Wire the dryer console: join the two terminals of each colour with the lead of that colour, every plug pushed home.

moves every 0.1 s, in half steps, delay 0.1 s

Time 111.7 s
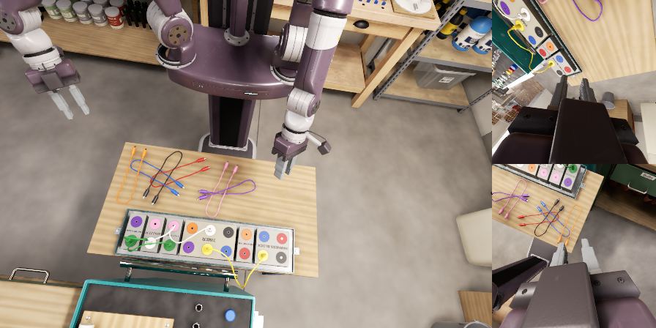C565 R400648350520589459411500455030e432550400 L542667319495590456580530552027e549557383

L436534499489584488500
L435536501486584491500
L432536503482584495500
L429538503479582501500
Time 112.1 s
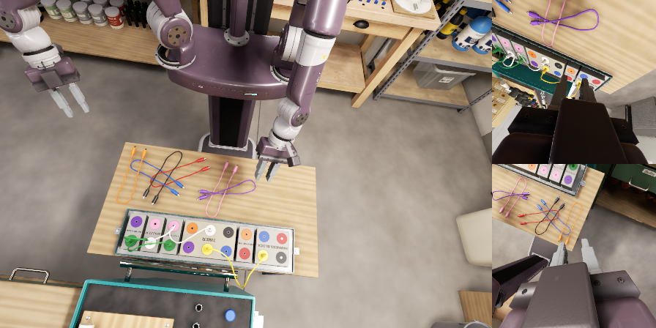C565 R400648351521589460411500455030e432550400 L528675319477587457597522492027e547563377

L425544504474582505500
L423548503469578510500
L426550503464574514500
L429556503461566517500
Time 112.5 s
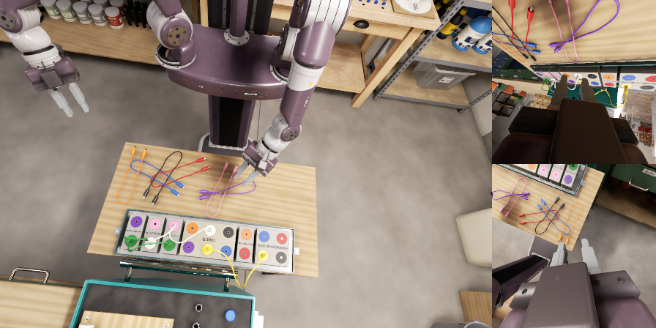C565 R400648351521589460411500455030e432550400 L511684319450579464574516434027e545575369

L432564500464554517500
L448568500471538513500
L469570499483520508500
L487554501491506505500
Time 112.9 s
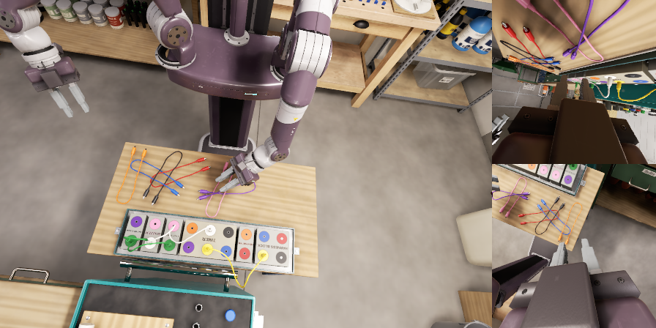C565 R400648351521589460411500455030e432550400 L497698320429564471539503408027e543595359

L499524501
hold
hold
hold
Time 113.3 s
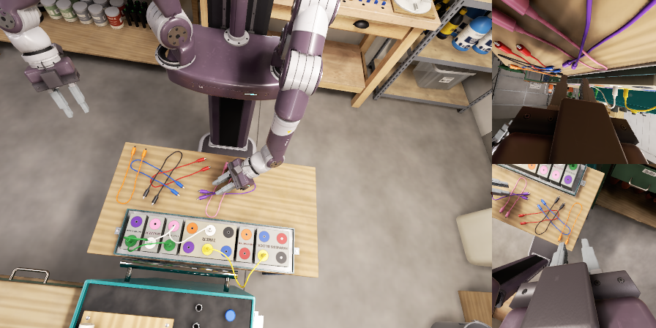C565 R400648351521589460411500455030e432550400 L495705320427561471537500407027e542603357

hold
L460504483508504476486
L422510469517506454500
L418514470519506447500
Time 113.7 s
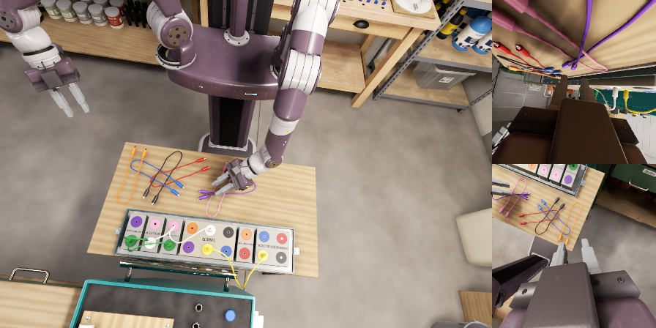C565 R400648351521589460411500455030e432550400 L492706318430567473536500407015e539602357

L434516476519504450500
L458516484514504457500
L476514489511504465500
L483512491508502471500
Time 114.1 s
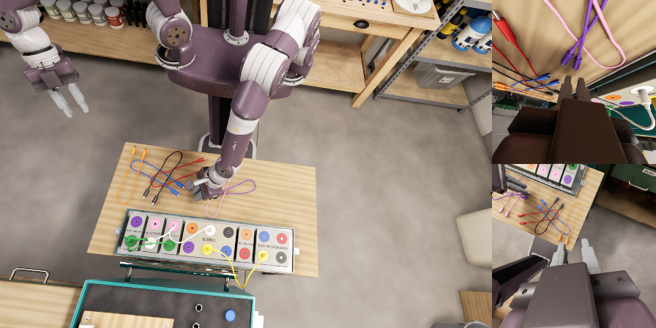C565 R400648350521589460411500455030e432550400 L477710313460591487531500405013e518596349

L488516492507502475500
L493522496503500486500
L501524499
L507516502
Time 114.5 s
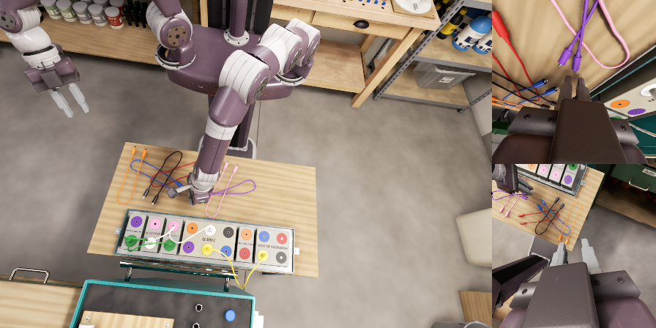C565 R400648351521589460411500455030e432550400 L474715312476597493530500404013e509598345

L510506502
hold
L504498502500500500488
hold
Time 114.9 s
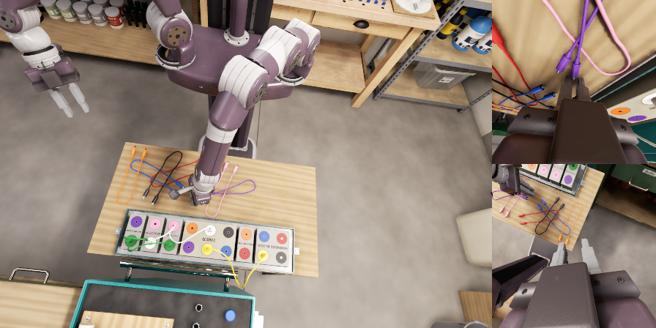C565 R400648351521589460411500455030e432550400 L475717312476597492530500405013e509600345

hold
hold
L501498501
L496494498
L487490495
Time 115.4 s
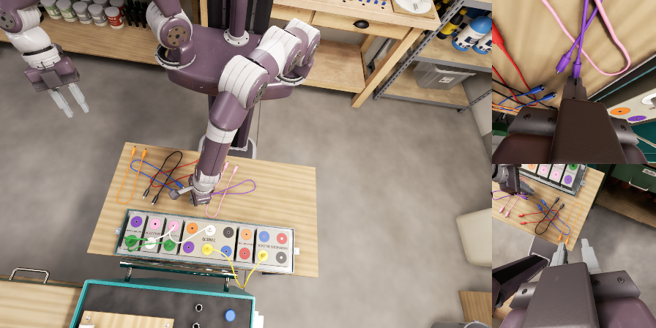C565 R400648351521589460411500455030e432550400 L475717312476597493530500405004e509600345

L478492491
L472496488
L473502489
L482502492500500500516
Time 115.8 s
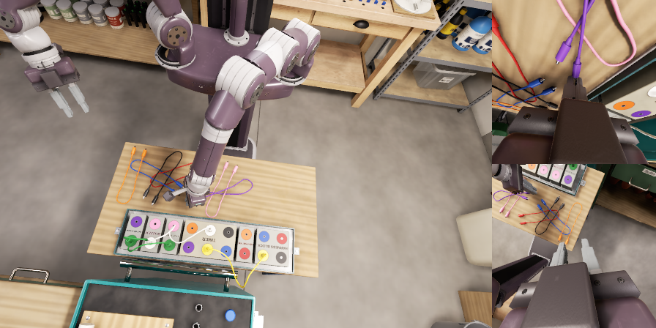C565 R400648351521589460411500455030e432550400 L471716310477597493530500405004e507602345

L492500497
hold
hold
L503496503
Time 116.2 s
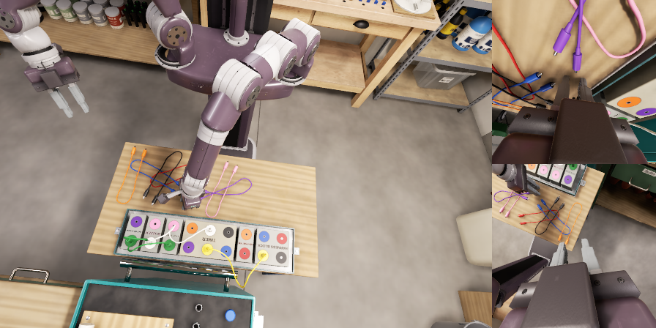C565 R400648351521589460411500455030e432550400 L468717309477597493530500405020e506604345

L503484503
L503474503498500504518
L504472504494502517500
Re499498499 L510474505491502528500e535480505
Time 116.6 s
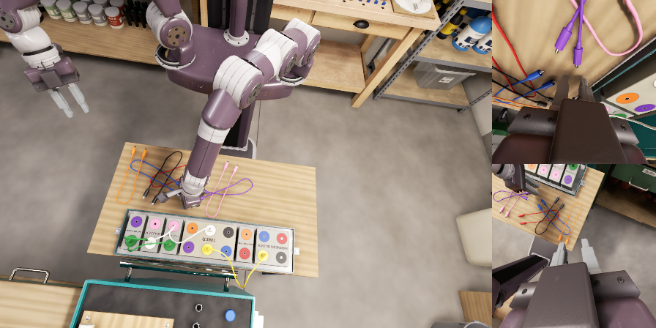C565 R400648351521589460411500455030e432550400 L468714309476597493530500405037e507601346

Re499496499 L514476503490500531500e546492514
L517478506490500534500
L524482511489500535500
Re499498499 L531484512487500536500e563522529
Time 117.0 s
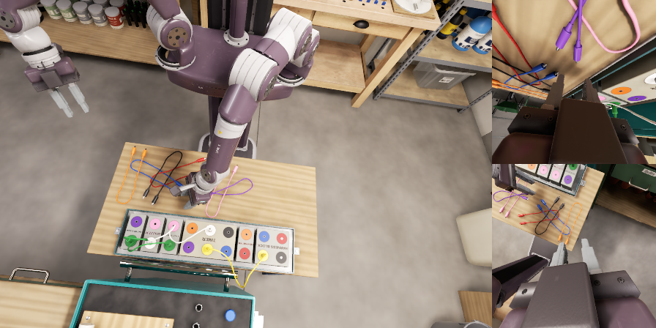C565 R400648351521589460411500455030e432550400 L470709310455588486530500404038e516598348

L542486518487502542500
L556490525486502549500
L546494520487500539500
L524498511
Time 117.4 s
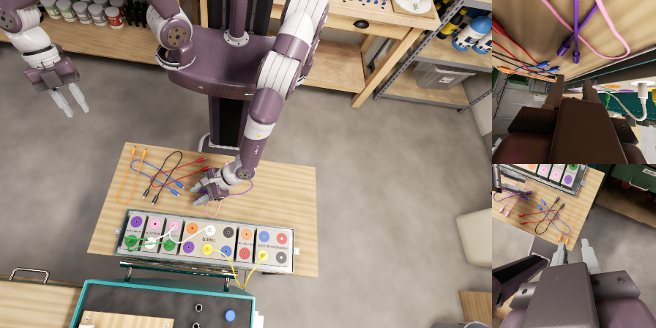C565 R400648351521589460411501455030e432550400 L478705312430568478529500404038e531604353

L505502506
hold
hold
hold
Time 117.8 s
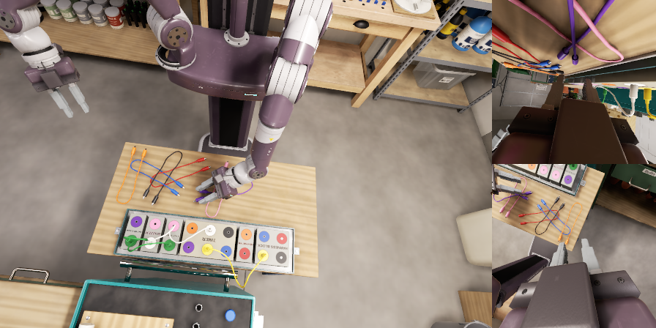C565 R400648350521589460411500455030e432550400 L481705313425562476530500405038e534606353

L504498504
L504498504
hold
hold
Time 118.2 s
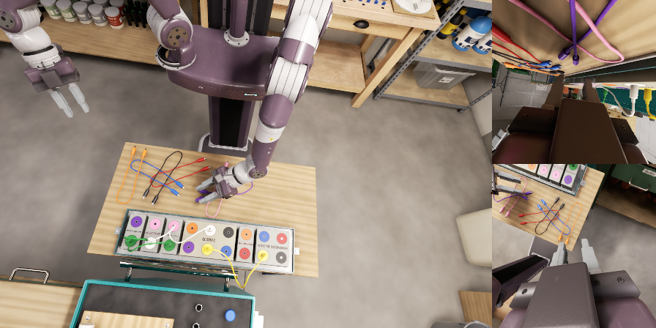C565 R400648351521589460411500455030e432550400 L481705314425562477530500404038e534606353

L508510506499494501476
L515522510500488503500
L517528509501486501500
L513530505500488500500
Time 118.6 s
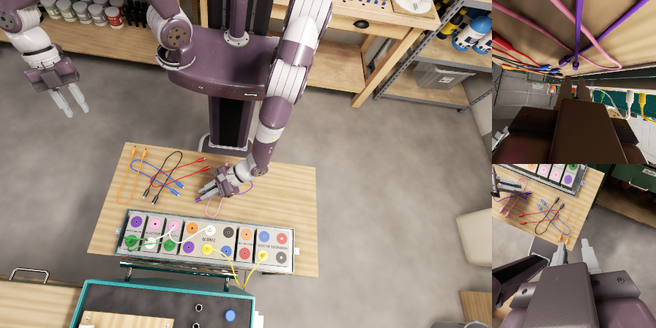C565 R400648351521589460411500455030e432550400 L483709315426561473535500406014e534608354

L508530503500492500500
L506528503
L503516503
L504506504500500500524
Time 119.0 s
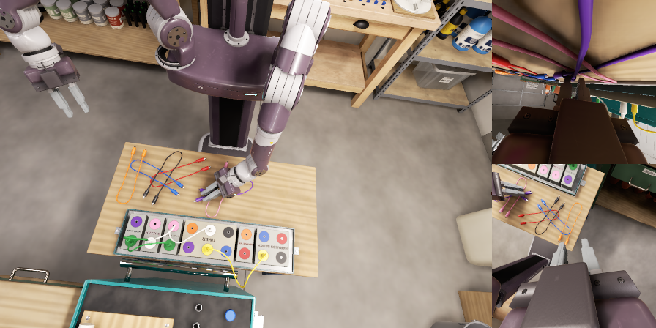C565 R400648351521589460411500455030e432550400 L484715315427561469539500408014e534613354

hold
L501498501
hold
L500498500
